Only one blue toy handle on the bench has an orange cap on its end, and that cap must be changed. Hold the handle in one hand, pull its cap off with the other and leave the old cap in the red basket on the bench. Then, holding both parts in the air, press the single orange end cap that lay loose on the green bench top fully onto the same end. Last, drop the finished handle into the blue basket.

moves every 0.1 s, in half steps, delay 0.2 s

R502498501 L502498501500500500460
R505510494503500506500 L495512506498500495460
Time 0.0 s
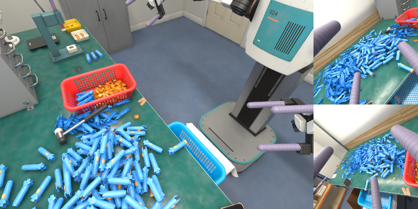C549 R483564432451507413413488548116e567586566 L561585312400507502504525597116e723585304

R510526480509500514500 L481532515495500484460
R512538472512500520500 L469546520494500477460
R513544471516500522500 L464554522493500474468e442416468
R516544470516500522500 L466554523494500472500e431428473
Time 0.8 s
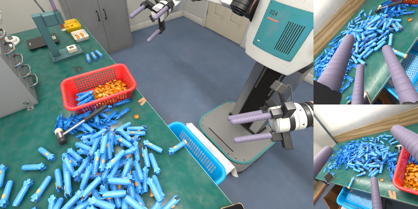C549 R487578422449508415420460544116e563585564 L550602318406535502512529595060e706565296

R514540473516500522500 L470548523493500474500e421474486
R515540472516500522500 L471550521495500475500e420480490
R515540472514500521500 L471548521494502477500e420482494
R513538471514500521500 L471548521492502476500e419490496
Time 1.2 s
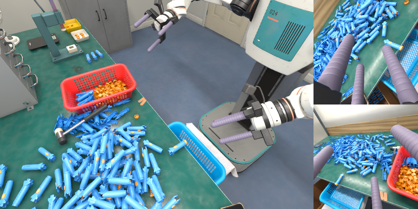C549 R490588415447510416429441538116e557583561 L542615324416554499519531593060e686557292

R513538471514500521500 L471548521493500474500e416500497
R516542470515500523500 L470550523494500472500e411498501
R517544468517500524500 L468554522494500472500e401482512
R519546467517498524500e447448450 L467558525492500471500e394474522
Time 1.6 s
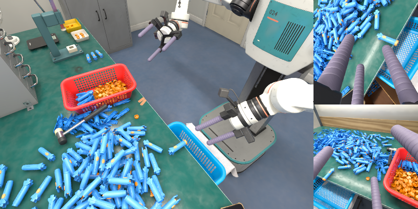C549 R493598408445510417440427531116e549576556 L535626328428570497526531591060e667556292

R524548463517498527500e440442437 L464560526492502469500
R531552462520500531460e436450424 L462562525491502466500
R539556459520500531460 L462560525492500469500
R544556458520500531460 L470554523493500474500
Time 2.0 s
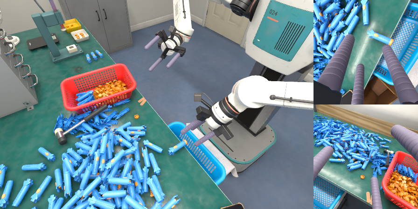C549 R498609400444510418456412519116e537565543 L526640334447584493534529589060e643550299

R549554458520500531460 L479538518495500479500
R542540468515500523460 L490522511496500487500
R521516486508500511466 L497506505
R507500499
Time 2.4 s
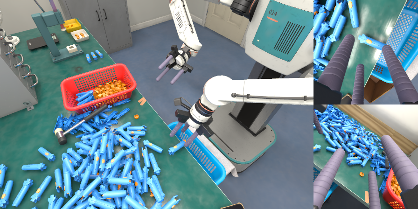C549 R507621391442509419476403507071e524561523 L520650338462592489539527588060e626550307

hold
L503498499
hold
hold
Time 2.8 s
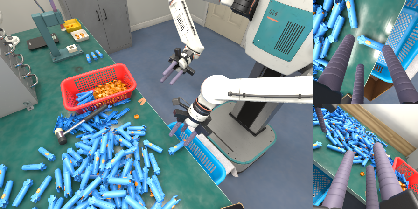C549 R507621391442509419477403506042e524561522 L521650338462592489539527588060e626550307

hold
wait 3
R503496499 L503496499
hold
L504498500
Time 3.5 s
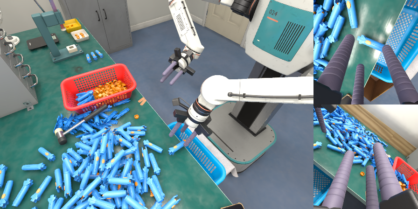C549 R507621391442509419477403506042e524561522 L520650338462592489539527588060e626550307

hold
L503498499
R505502498 L501500498501500498496
R519514490505500507500 L501510498503500490500
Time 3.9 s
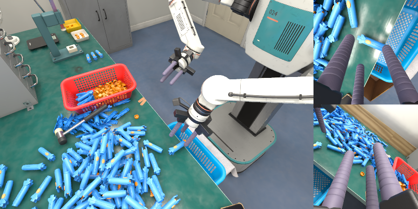C549 R507621391442509419477403506042e524561522 L521650338462592489539527588060e626550307

R535530480510500516500 L498522499505498482500
R550544469513500523500 L496532498507498474500
R558552462517500527500 L496536495509498469500
R562554462519500528500 L497538496509498469500
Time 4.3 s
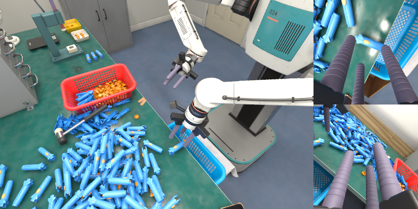C549 R514627387441508420487401499042e519563510 L520654337474596492541519589056e621553310

R564556463517500527500 L498536499510498472500
R564554463517500527500 L499534502508500475500
R564554463519500528500 L500534500505500482500
R562554462519500528500 L501534498502500492500
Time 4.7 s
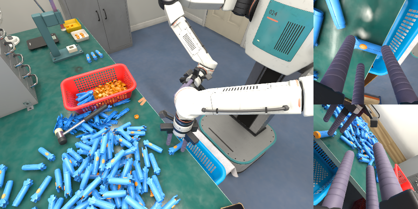C549 R527640378440507421508401485042e514573485 L519663337496600499543503590056e610560316

R562554462517500527500e513568410 L503530499
R559550465517500524500e518568426 L503522499
R551544470516500522500e521554434 L502516501500500500460
R541534478511500517500e519538447 L502506501500498500460
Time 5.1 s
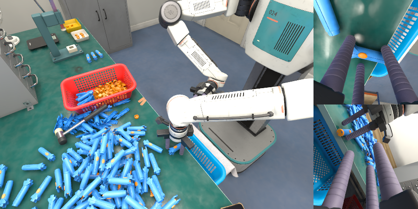C549 R540652370438505422528408472042e517588465 L519670337500600500543500590056e607565318

R531524484509498514500e516530465 L502502501500500500460
R515512492e508514484 L501502503500500500460
R504504497 L500502504500500500490
R501500503500500500500 L500502504500500500490
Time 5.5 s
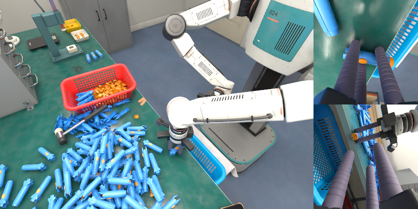C549 R547658366438504422537413466042e521595456 L519670336500600500542500591033e607566319

R501498503 L501502503500500500490
hold
hold
hold
R484500478 L502476501
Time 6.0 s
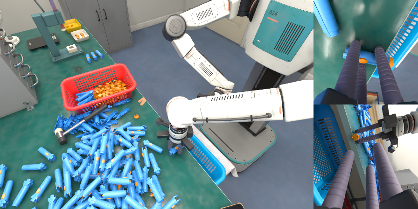C549 R547658366438504422537414466042e521595456 L519670336500600500542500591032e607566319

R467500456 L502454496502496501500
R457500444 L498456481503484499500
R453502439 L497476467504472497500
R452502437 L494492463502470496500
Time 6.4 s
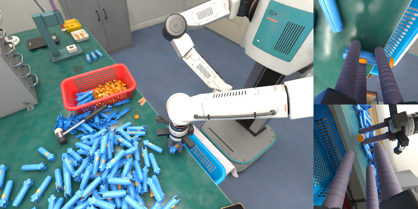C549 R540658358438504422537413466042e521592454 L518664335500600501537499593032e608562318

R454500440e504496488 L494498468502474496500
R463500454 L497500476501480498500
R472500467 L499498484501486498500
R487498482 L502498492500492500500
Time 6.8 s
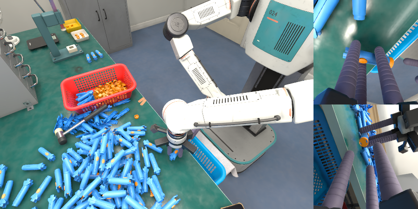C549 R530659345438504422537413466042e522591450 L517663328502600503518497598032e608564318

hold
hold
hold
hold
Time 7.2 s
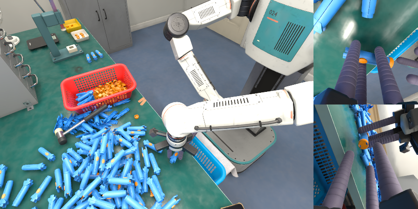C549 R528659343438504422537413466042e522591449 L517663326502600503514496599032e608565318

hold
L501498503
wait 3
R490500488503500506500
R479500476504498513500
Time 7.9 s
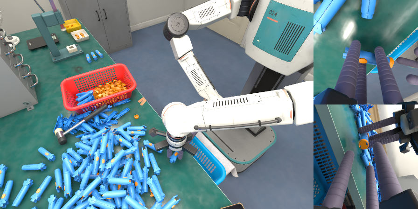C549 R528659343438504422537413466042e522591450 L517663327502600503515496599032e608565318

R477500470505498512500
R480500474503500506500
R482498477501500503500
R486500479
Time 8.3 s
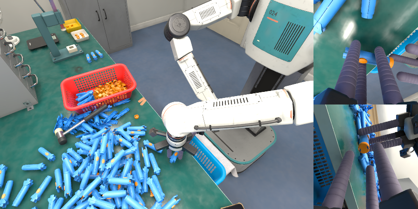C549 R524660337438502421543417464042e524590446 L517663326502600503515496599032e608565318

R492498489
R499498497
hold
hold
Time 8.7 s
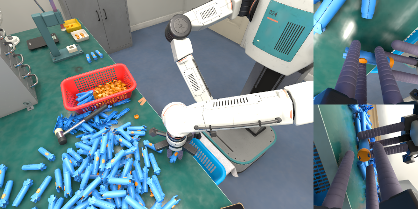C549 R521660334438502421544418464042e524590445 L517663326502600503515496599032e608565318

R501498503500500500460
R501498503500500500460
R502498501500500500460
R502498501500500500463
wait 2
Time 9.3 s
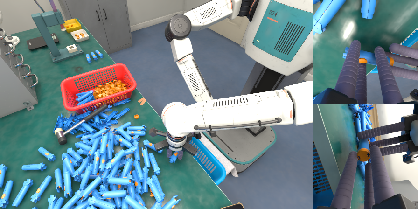C549 R521660334438502421544418464027e524590445 L517663326502600503515497599032e608565318

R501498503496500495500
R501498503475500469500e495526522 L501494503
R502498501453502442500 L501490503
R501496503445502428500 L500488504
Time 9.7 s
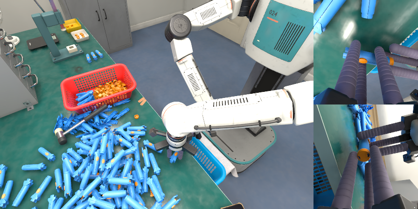C549 R521660334439502421535411470027e524593447 L517663326503600503514497599032e607564318

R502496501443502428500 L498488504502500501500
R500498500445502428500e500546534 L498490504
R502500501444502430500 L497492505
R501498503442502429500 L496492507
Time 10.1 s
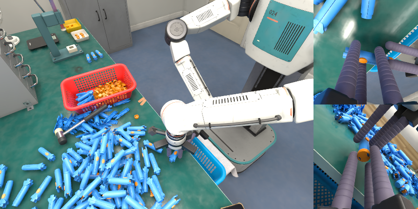C549 R521660334438502421483402510027e523601455 L516661327503600503515497599032e607564319

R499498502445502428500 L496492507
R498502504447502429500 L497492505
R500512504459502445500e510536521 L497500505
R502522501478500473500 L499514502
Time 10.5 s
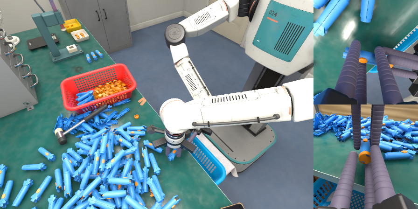C549 R521660334438502421438436546029e524609461 L515660328502600503515496599032e607564319

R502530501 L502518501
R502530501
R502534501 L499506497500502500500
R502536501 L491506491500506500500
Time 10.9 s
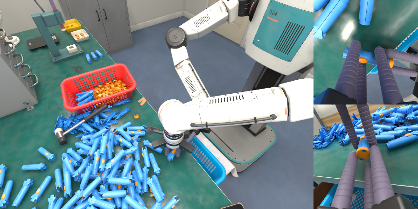C549 R521663334439500421432449553027e526614462 L515662328502600503515496599032e605565320

L485506485500510500500
L481504481499512502500
L477504479498514504500
L480504478495512504500
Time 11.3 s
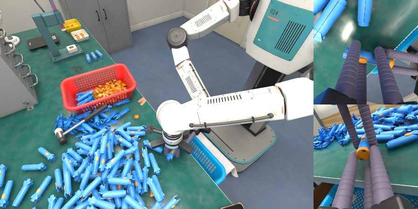C549 R520663334438500421432450553026e526614461 L514663329504600505521494598032e603568323

L482502479495508504500
L484502478
L487502477496498507500
L491502475495490506500
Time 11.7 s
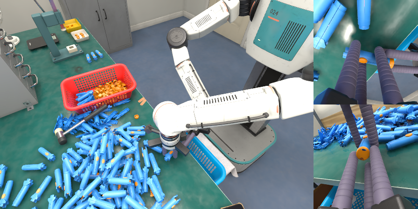C549 R520663333438500422432450554026e526614461 L512663328506600505526493596032e602569324

R510534507 L493502474495482504500
L494502472495478504500
L504500488499478502500
L508496493497478501500
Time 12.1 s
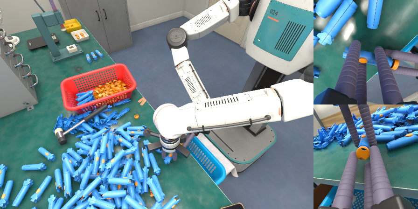C549 R520663333438500421432449553026e526614461 L511663324503600504514496599032e603569323

L509496491498478499500
L508500493501480498500
L507502495500482500500
L507502495500482500500
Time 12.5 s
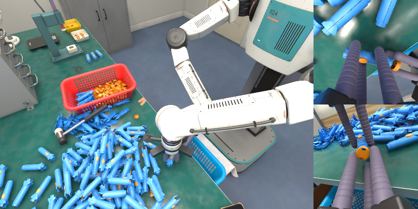C549 R520663333438500421432449553026e526614461 L513663323502600503500497600032e604568321

L505500494500486500500
L501498494500490500500
R511528510 L497500496500500500500
R515514515 L495500502500512500500
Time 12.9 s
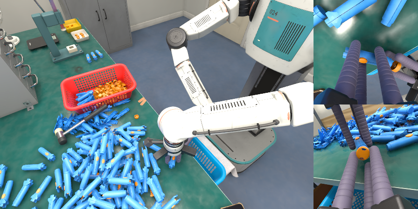C549 R520663333438500421432449553026e526614461 L514663322502600503487497599032e606567320

R521500524 L495500506500522500500
R528482533 L494496508500526500500
R522474527 L495494509500522500500
R510478512 L499496506
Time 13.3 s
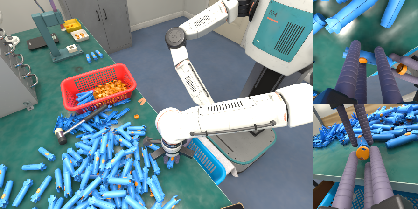C549 R522663336439502421431449552026e525613462 L512664322503600504499497600032e605568321

hold
R502500501
R502500501
hold
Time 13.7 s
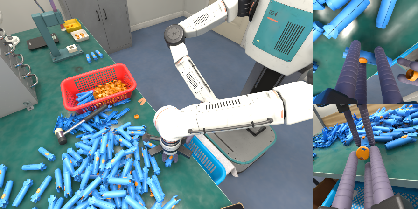C549 R524659338439502421431449552026e523611465 L512663323503600503506496600032e604568322

R500496504
R489482521507502495500
R474466541514504489500e476460546
R462454557521506486500e470440561
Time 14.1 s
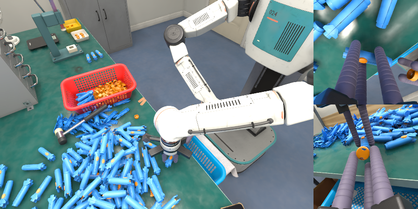C549 R523658340438505422431449551026e522609467 L512663323503600503506496600032e604568322

R457448566523508482500e471426568
R453444568524508481500e477420569
R453446568525510482500e484424570
R449448568525510482500
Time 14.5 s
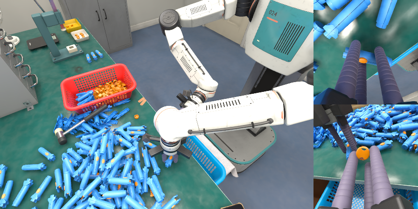C549 R514647354436525427427450547026e516594482 L512663323503600503506496600032e604568322

R444450568525508482500 L502498501
R439454565525508482500
R434460562524508481500
R427466562524508481500
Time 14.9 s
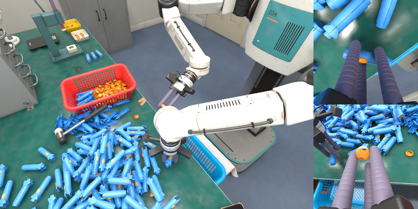C549 R501637368437546438423452542026e516578498 L512663323503600503506496600032e604568322

R426468561525508482500e511460540 L504500502500502500500
R425470558525508482500 L506502505499512502500
R423474557523508482500 L511504510499522502500
R423474557523508482500 L516506513499528502500
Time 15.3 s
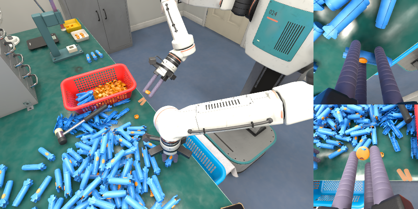C549 R484630382441565452419455538026e518568509 L512664323503600503510497599032e604568321

R425474558523508482500 L517506515499534502500
R425482558522508484500 L517506515499536502500
R425494558522508484500 L517506515499536502500
R433512555518506487500 L518506518499536502500
